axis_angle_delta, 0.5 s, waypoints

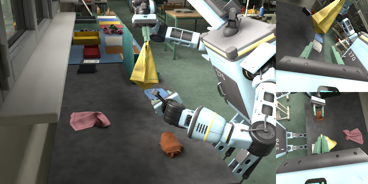R 507 -73 407, -5 57 -82, 100 9 0, 3. L 477 150 200, -5 -99 -13, -86 -2 51, 57. Base. Camera 792 1245 710, -17 -90 -40, -98 18 2

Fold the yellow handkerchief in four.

right position: -2.9 0.7 3.8; rotation: -0.19 0.75 0.63 0.1; gripper: 0.4
left position: -3.0 0.4 3.1; rotation: -0.60 0.79 -0.09 15.7; gripper: 5.2
base: 0.0 0.0 0.0
